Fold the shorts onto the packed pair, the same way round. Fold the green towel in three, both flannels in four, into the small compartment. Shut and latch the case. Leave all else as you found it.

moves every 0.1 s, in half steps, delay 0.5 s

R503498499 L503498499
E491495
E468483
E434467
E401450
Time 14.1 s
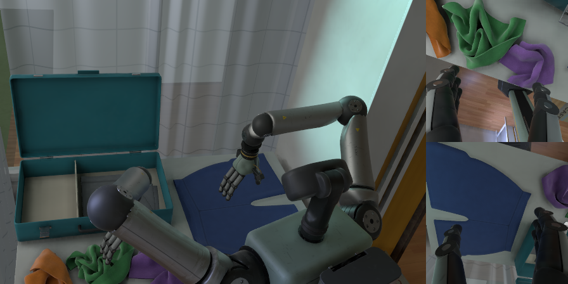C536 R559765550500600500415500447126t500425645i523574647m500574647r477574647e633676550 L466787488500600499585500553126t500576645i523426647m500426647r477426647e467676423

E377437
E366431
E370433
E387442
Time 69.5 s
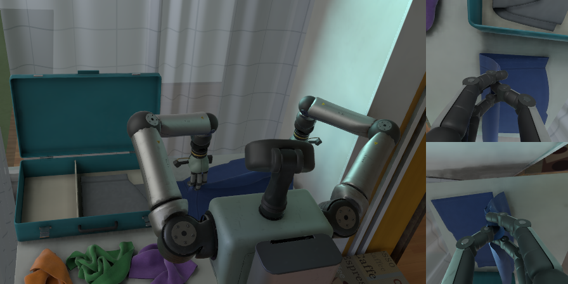C536 R614776608499600506527506404000t500496644i523491640m500513648r477492641e665692547 L518791578500600500472500596000t500498641i523509640m500484649r477509640e472692522

B495500500
R500500500 B489500499
hold
hold
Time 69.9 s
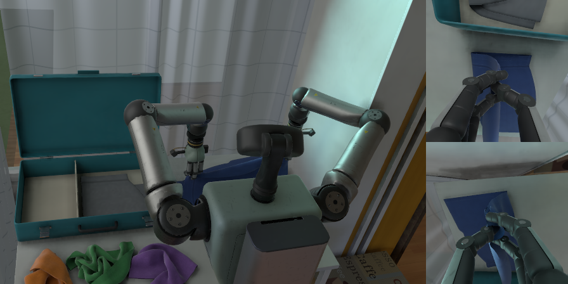C536 R611776620499600506527506404000t500496644i523491640m500513648r477492641e661692561 L514791591500600500472500596000t500498641i523509640m500484649r477509640e468692536

hold
hold
hold
hold
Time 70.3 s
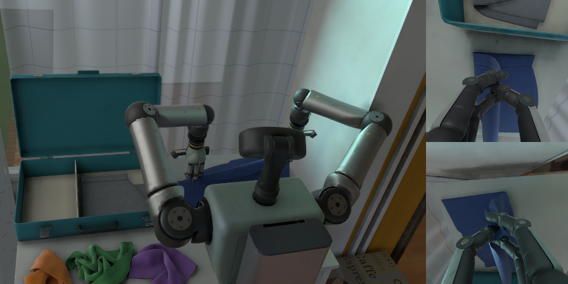C536 R612776617499600506527506404000t500496644i523491640m500513648r477492641e662692559 L516790588500600500472500596000t500498641i523509640m500484649r477509640e469692534

hold
hold
hold
hold
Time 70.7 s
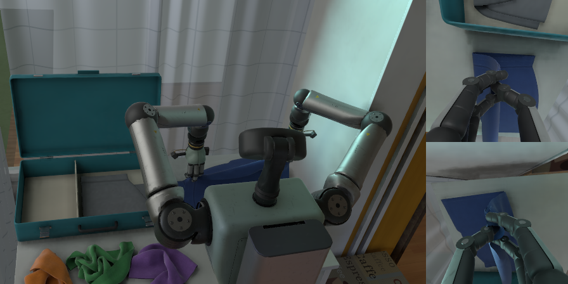C536 R612776617499600506527506404000t500496644i523491640m500513648r477492641e662692558 L515791588500600500472500596000t500498641i523509640m500484649r477509640e469692534

hold
hold
hold
hold
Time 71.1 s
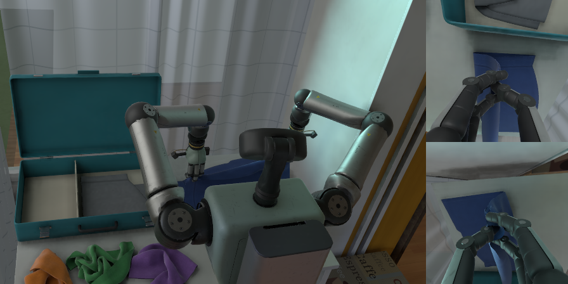C536 R612776616499600506527506404000t500496644i523491640m500513648r477492641e662692558 L515790587500600500472500596000t500498641i523509640m500484649r477509640e469692534

hold
L498498498
hold
hold
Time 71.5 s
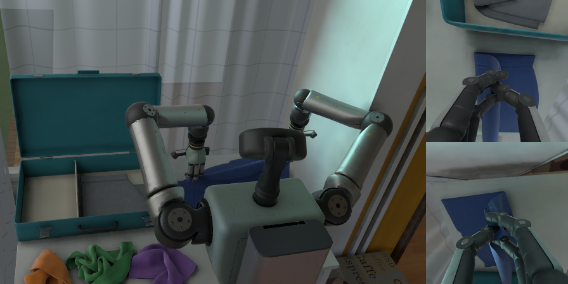C536 R612776617499600506527506404000t500496644i523491640m500513648r477492641e662692558 L515790587500600500472500596000t500498641i523509640m500484649r477509640e469692534

Re492492501
Re488480497
Re482472494
Re482470494
hold
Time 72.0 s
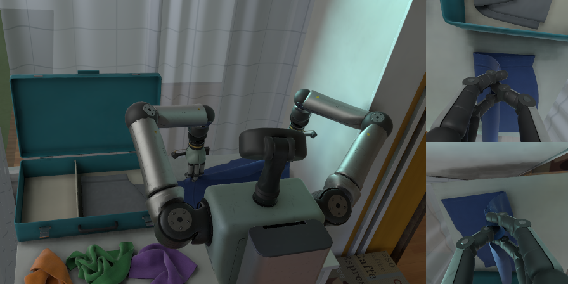C536 R612776617499600506527506404000t500496644i523491640m500513648r477492641e662692558 L515790587500600500472500596000t500498641i523509640m500484649r477509640e469692534

hold
hold
hold
hold
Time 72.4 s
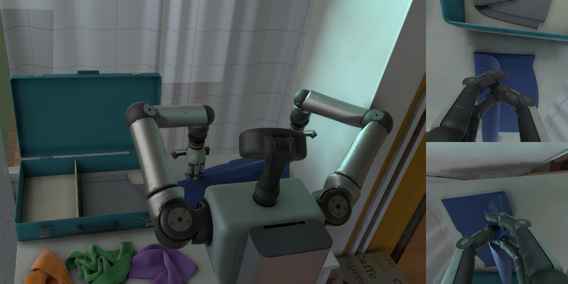C536 R612776617499600506527506404000t500496644i523491640m500513648r477492641e660688557 L515790587500600500472500596000t500498641i523509640m500484649r477509640e469692534

hold
hold
hold
hold
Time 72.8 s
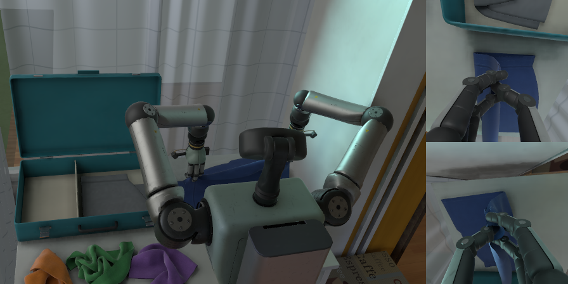C536 R612776617499600506527506404000t500496644i523491640m500513648r477492641e660686556 L515790587500600500472500596000t500498641i523509640m500484649r477509640e469692534

R495502506 L498500502
R492506515 L495502510
R487510525e477518524 L492506517
R485514533 L490510521r500501500
R486518535502500500500 L490510521
R486518537 L490510521
R487518533e469522527 L490512519i500501500
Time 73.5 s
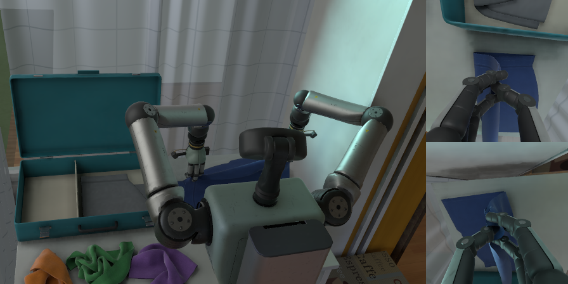C536 R612776617499600506527506404000t500496644i523491640m500513648r477492641e659686557 L515790588500600500472500596000t500498641i523509640m500484649r477509640e469692534

R486524537e471532529 L490516523
R497500506 L498500500 B500500500
R498500504
L501494494
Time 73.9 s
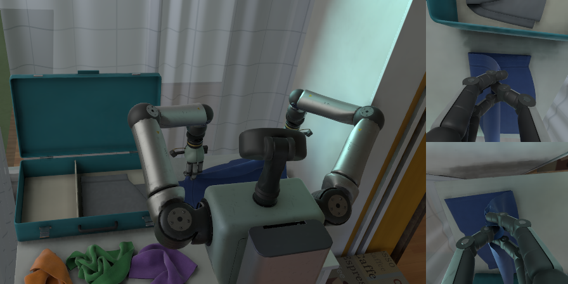C536 R609780624499600506527506404000t500496644i523491640m500513648r477492641e654690562 L514792593500600500472500596000t500498641i523509640m500484649r477509640e471694536

hold
hold
hold
hold
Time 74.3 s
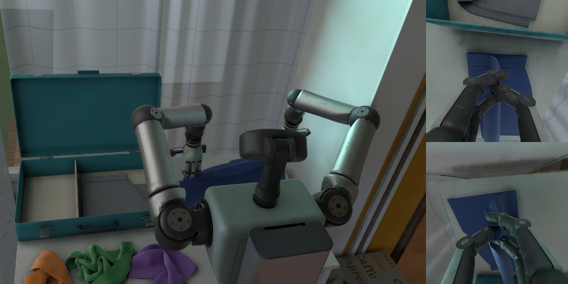C536 R609781627499600507527507404000t500496644i523491640m500513648r477492641e652691563 L513794595500600500473500596000t500498641i523509640m500484649r477510640e473696537

hold
hold
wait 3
R500500502 L500500502 B500501500
R506500505 L504500504 B499503500
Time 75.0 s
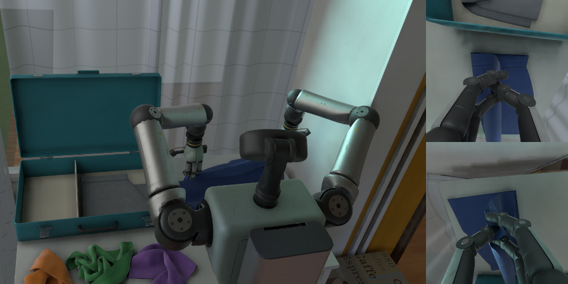C536 R608781627499600507527507404000t500496644i523491640m500513648r477492641e651691564 L513793594500600500472500596000t500498641i523509640m500484649r477510640e472695537

R510500505 L510502505 B499506500
R514498505 L514500505 B498509500
R520496506 L518498506 B498511499
R522494504 L520496504 B497512499
R525494507 L526496505 B497514499
R527496509 L527498509 B497515500
R525496511 L523498510 B497515500
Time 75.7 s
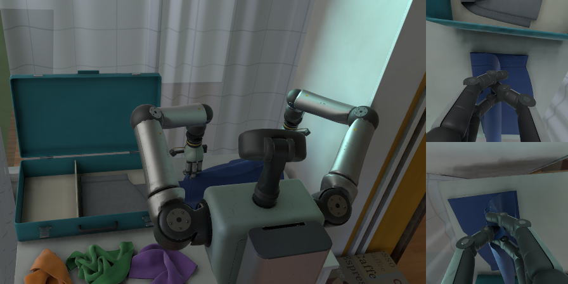C536 R608782628499600507528507404000t500496644i523491640m500513648r477492641e650691563 L513793595500600500472500596000t500498641i523509640m500484649r477510640e473696537

R523498510 L521500510 B497514500
R523498508 L523500508 B498513500
R521498506 L521498506 B498512500
R518498506 L518498506 B498510500
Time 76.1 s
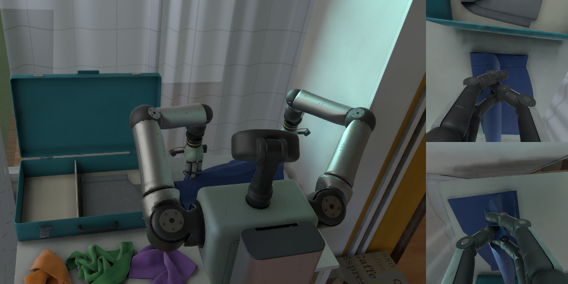C536 R609781628499600507527507404000t500496644i523491640m500513648r477492641e647692560 L514793595500600500472500596000t500498641i523509640m500484649r477510640e472696536

R512498505 L512498503 B498508500
R508496503 L506498501 B499505500
L502498500
hold
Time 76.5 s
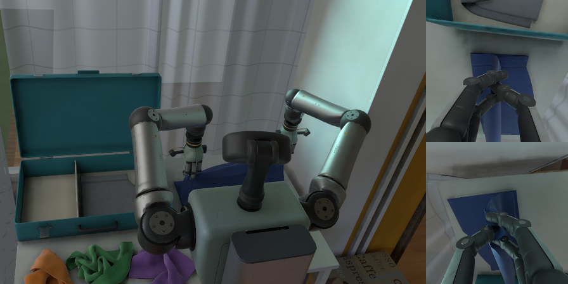C536 R608781628499600507527507404000t500496644i523491640m500513648r477492641e643692557 L513793594500600500472500596000t500498641i523509640m500484649r477510640e472697535

hold
hold
hold
hold
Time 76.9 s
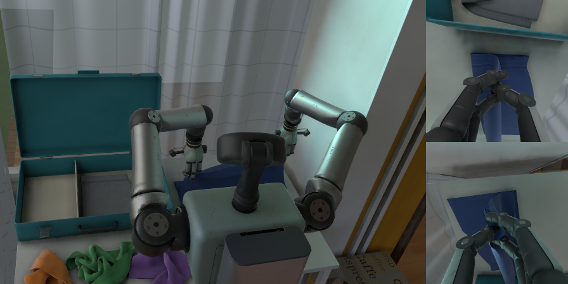C536 R608781627499600507527507404000t500496644i523491640m500513648r477492641e640693555 L513793594500600500472500596000t500498641i523509640m500484649r477510640e472698535

hold
hold
R498504504 L498502502
R495510512502500500500e486518517 L495504506
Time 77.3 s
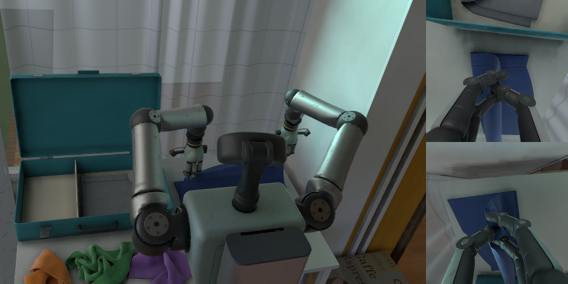C536 R609781628499600507527507404000t500496644i523491640m500513648r477492641e640693556 L514794595500600500472500596000t500498641i523509640m500484649r477510640e472698535

R490516519e484528521 L493510511
R487522525502500500500e478530524 L490514517
R487524529504500502500e478530524 L490514519
R487524527e478532524 L490514517
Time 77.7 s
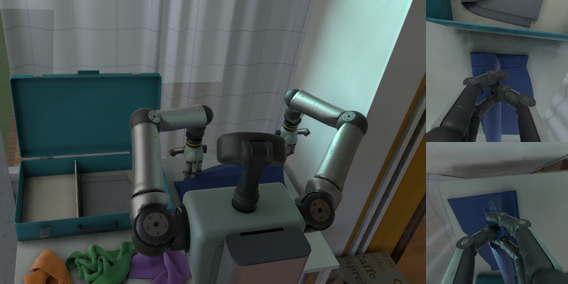C536 R608781628499600507527507404000t500496644i523491640m500513648r477492641e640693555 L513793595500600500472500596000t500498641i523509640m500484649r477510640e472698535

R489524525e474530522 L490516515
R489524525504500500500 L490516515
R489526527 L490518515
R489526525506500501500 L490520515
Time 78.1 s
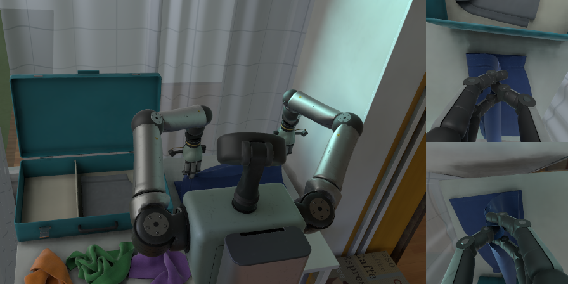C536 R607785632499600508527508404000t500496644i523491640m500513648r477492641e637697559 L512796598500600500472500596000t500498641i523509640m500484649r477510640e474700536

R489526525e480538516 L492520515
R492526523504500500500 L492522515
R492528523504500500500 L492522515
R489528525506500501500 L491522513
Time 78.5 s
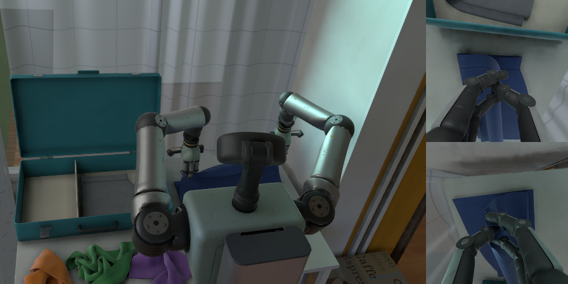C536 R604791639497599510528510404000t500496644i523491640m500513648r477492641e633703563 L511799602500600500473500596000t500498641i523509640m500484649r477510640e477703537

R492530523506500501500e474542516 L491522513
R492528521 L493522511
R494530520504502502500 L493524511
R492530521506500503500 L493524511e527546507
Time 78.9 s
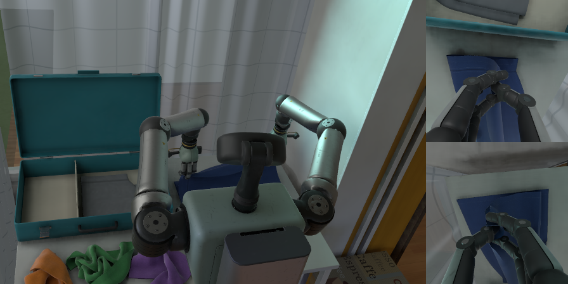C536 R602797645497599512528513405000t500496644i523491640m500513648r477492641e629709566 L509804606500600500472500596000t500498641i523509640m500484649r477510640e480708539

R492530519506500501500 L493524509e525544507
R492532519 L493524507
R492528517504500500500 L493520507
R495526514504500500500 L494520503
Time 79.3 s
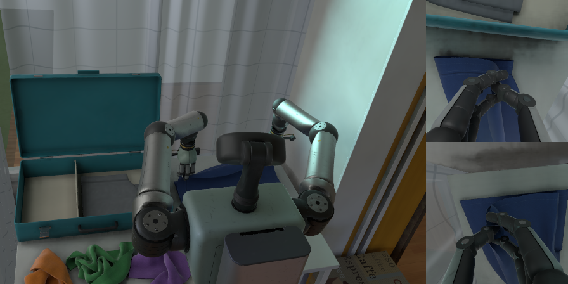C536 R600804651496599515528515405000t500496644i523491640m500513648r477493641e624716569 L508809610500600500472500596000t500498641i523509640m500484649r477510640e484713540

R495520510 L494514501
R497512506504502500500 L496510500
R498504502
hold
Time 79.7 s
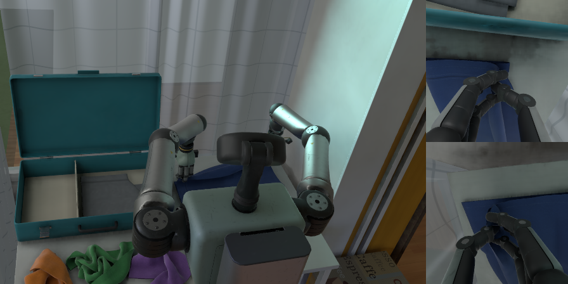C536 R599811656495598518528518406000t500496644i523491640m500513648r477493641e618722571 L507815613500600500473500596000t500498641i523509640m500484649r477510640e488720541

hold
hold
hold
hold
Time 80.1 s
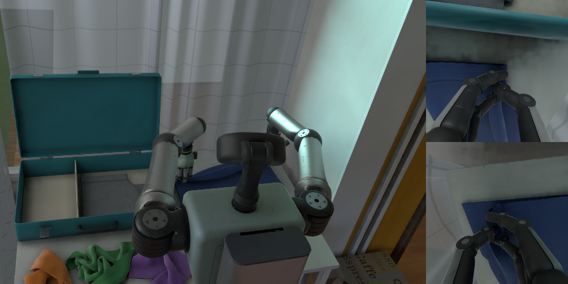C536 R597817659495598520528520406000t500496644i523491640m500513648r477493641e614726572 L506818615500600500473500596000t500498641i523509640m500484649r477510640e490724542

R500498496500500500500t500518488i500503501m500481493r500501500 L498500496t500487491i500497501m500524490r500496501
R500500496t500499497i500518505m500498497r500517504 L498502496500498500500t500504499i500483505m500510495r500483505
R498500496t500476502i500532507m500516499r500535506 L498504496t500524504i500469506m500494497r500472506
Rt500472502i500535505m500516499r500539504 L498502498t500529504i500466505m500488497r500468505
R496498498t500468502i500528503m500521500r500531502 L498500498502502500500t500533504i500470503m500486498r500474503
R496498500502500502500t500479500i500520500r500516500 L498498498504502500500t500519502i500478501m500488499r500477501
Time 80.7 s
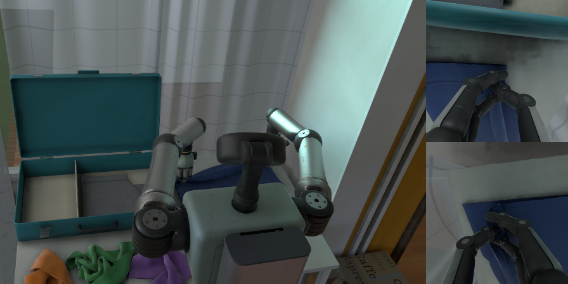C536 R597817660495598520527521406000t500496644i523491640m500513648r477493641e614726572 L506819615500600500473500596000t500498641i523509640m500484649r477510640e491724542

R496498502504500502500t500489500i500511500 L496498498504500500500t500509500i500492500m500493499r500483500
R498498502506500501500r500501500 L496498498504500500500t500502500i500501500r500487500
R498496502t500499500 L498498500504500500500
R498496502504500500500 L496498500504500502500t500499500m500501500r500496500
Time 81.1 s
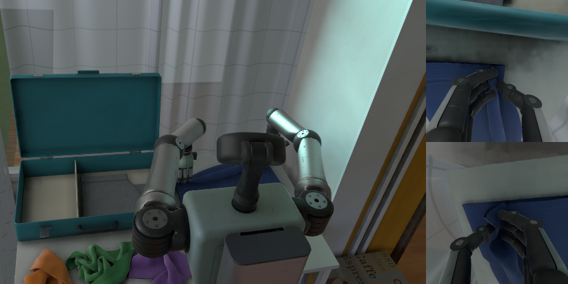C536 R597817660495598520527521406022t500483645i523516647m500522647r477520647e614727572 L506819615500600500472500596015t500512643i523486646m500480647r477488645e492726542

R496498502504500500500 L498498500504500502500m500503500r500499500
R498498502504500500500 L498498498504500500500m500504500r500501500
R496498504504500502500 L496498500504500500500m500505500r500502500
R496498504504500502500 L496498500504500500500r500503501
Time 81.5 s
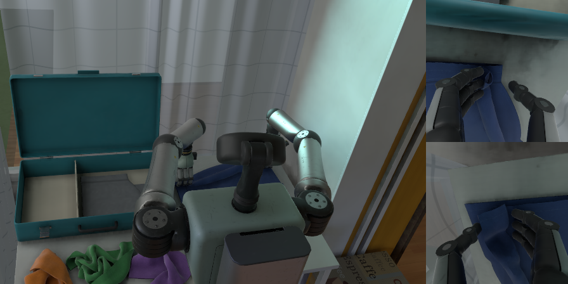C536 R597817661494597523527523407054t500463645i523535647m500535647r477535647e614727572 L506819616500600503472497596045t500530645i523468647m500467646r477467646e490725542

R498498502504500500500 L498498500504500500500m500504500r500503501
R498496502506500501500 L496496500504500500500m500504500r500503501
R495494508508500503500 L496496500506500501500
R495492514508500503500 L496496502506500503500r500502500
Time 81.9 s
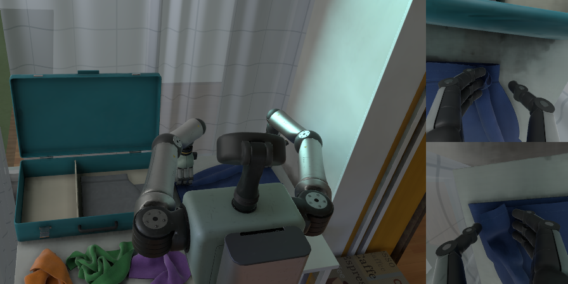C536 R597817663494597525527526407055t500463645i523535647m500536647r477535647e615727572 L506819617498600505472495596044t500530645i523472647m500468646r477465646e489724542

R494494516508500501500 L496494504504500502500e510516503
R494494516510500501500 L498494504504500500500m500501500r500501500e508518501
R494492516510500503500 L496496504504500500500
R494490516510500503500 L496494504506500501500
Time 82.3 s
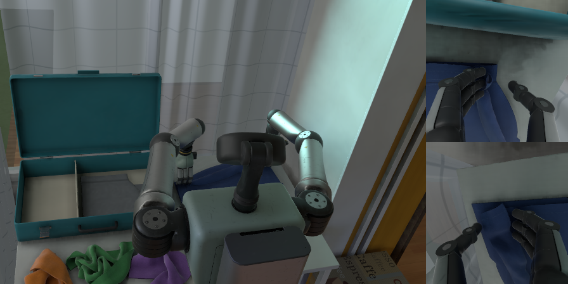C536 R596817664493596528527529408055t500463645i523535647m500536647r477535647e616728572 L505819618498600508472492596040t500530645i523472647m500472646r477470647e488724542

R493494513510500503500 L498496502506500501500m500499500
R493492513510500503500 L496494502
R495494508 L496496500502500502500
L498498498
